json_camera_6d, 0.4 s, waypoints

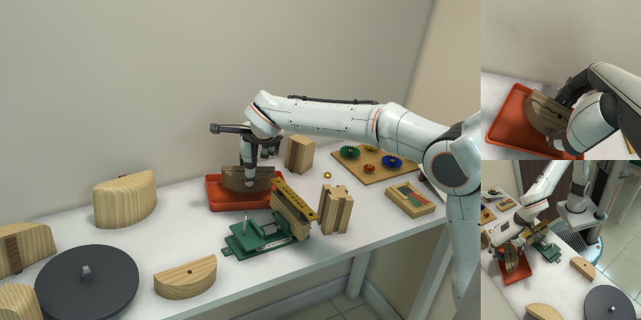R 22 32 1357, -6 81 58, 0 -58 82, 50, tips 20 30 177, 34 101 178, 8 101 178, -15 60 79, -31 60 72. Base. Camera 1681, 6 -82 -57
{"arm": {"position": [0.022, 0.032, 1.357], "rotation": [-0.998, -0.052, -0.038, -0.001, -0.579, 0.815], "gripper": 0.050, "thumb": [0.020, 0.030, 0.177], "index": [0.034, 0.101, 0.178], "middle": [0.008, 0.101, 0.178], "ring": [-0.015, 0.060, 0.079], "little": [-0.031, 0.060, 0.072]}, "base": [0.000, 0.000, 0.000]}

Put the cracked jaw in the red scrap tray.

{"arm": {"position": [0.020, 0.040, 1.363], "rotation": [-0.998, -0.052, -0.038, -0.001, -0.580, 0.815], "gripper": 0.035, "thumb": [0.023, 0.056, 0.171], "index": [0.032, 0.086, 0.175], "middle": [0.008, 0.089, 0.174], "ring": [-0.015, 0.061, 0.079], "little": [-0.030, 0.059, 0.072]}, "base": [0.000, 0.000, 0.000]}
